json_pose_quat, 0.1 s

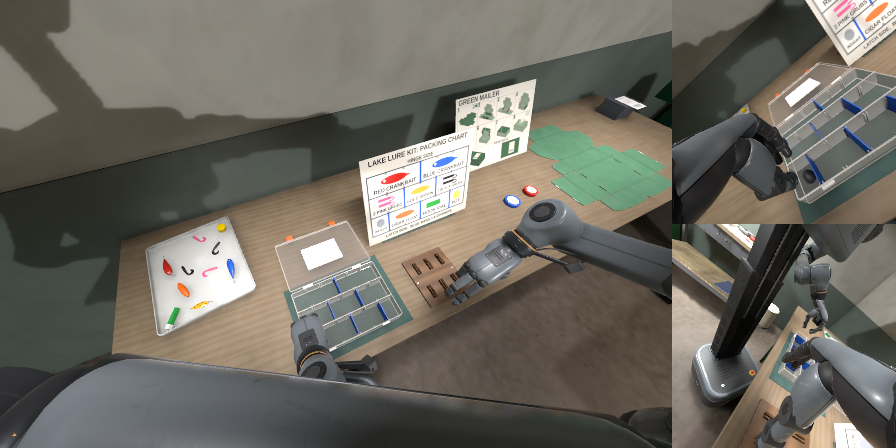R 376 -300 155, -6 5 -100, -50 86 7, 96, tips 17 -13 122, 29 103 124, 6 107 125, -13 40 66. L 234 68 99, 4 2 -100, -87 -50 -4, 21, tips 17 -28 124, 25 -65 125, 6 -65 124, -13 -41 66. Base. Head 6 54. Camera 123 7 729, 58 6 -81, 10 -99 0
{"right": {"position": [0.376, -0.300, 0.155], "rotation": [0.021, 0.260, -0.965, -0.030], "gripper": 0.096, "thumb": [0.017, -0.013, 0.122], "index": [0.029, 0.103, 0.124], "middle": [0.006, 0.107, 0.125], "ring": [-0.013, 0.040, 0.066]}, "left": {"position": [0.234, 0.068, 0.099], "rotation": [0.017, -0.865, 0.501, -0.010], "gripper": 0.021, "thumb": [0.017, -0.028, 0.124], "index": [0.025, -0.065, 0.125], "middle": [0.006, -0.065, 0.124], "ring": [-0.013, -0.041, 0.066]}, "base": [0.000, 0.000, 0.000], "head": [0.105, 0.946]}

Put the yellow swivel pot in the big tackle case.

{"right": {"index": [0.030, 0.106, 0.123]}, "left": {"position": [0.235, 0.068, 0.098], "gripper": 0.023, "thumb": [0.017, -0.025, 0.124], "index": [0.026, -0.070, 0.126], "middle": [0.006, -0.063, 0.123]}}
